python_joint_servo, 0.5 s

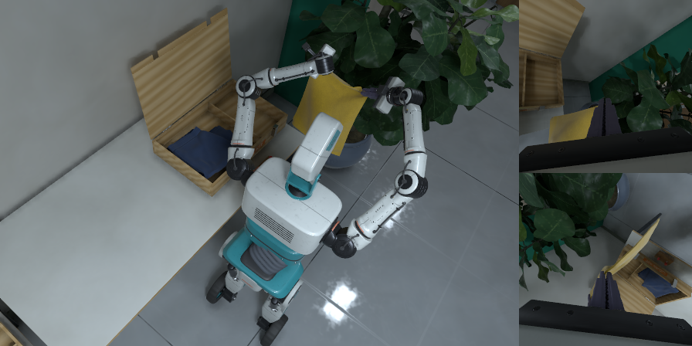R joints 147 15 -121 59 -19 63 109, 549 26 1402, 39 66 -64, -82 -8 -57, 3. L joints 133 31 -86 79 66 -107 130, 576 284 1401, 70 43 -57, 66 -9 74, 3. Torso joints 376. Base. Camera -766 -237 2528, 52 25 -82, 59 -79 13
right.servo_j([2.568, 0.260, -2.105, 1.025, -0.339, 1.106, 1.903])
right.gripper.move(0.003)
left.servo_j([2.317, 0.535, -1.502, 1.381, 1.144, -1.876, 2.272])
left.gripper.move(0.003)
torso.move(0.376)
base.move(0.000, 0.000, 0.000)

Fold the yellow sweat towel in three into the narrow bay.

right.servo_j([2.577, 0.265, -2.106, 1.038, -0.339, 1.101, 1.909])
right.gripper.move(0.000)
left.servo_j([2.321, 0.538, -1.500, 1.389, 1.144, -1.880, 2.273])
left.gripper.move(0.000)
base.move(0.108, 0.000, 0.005)
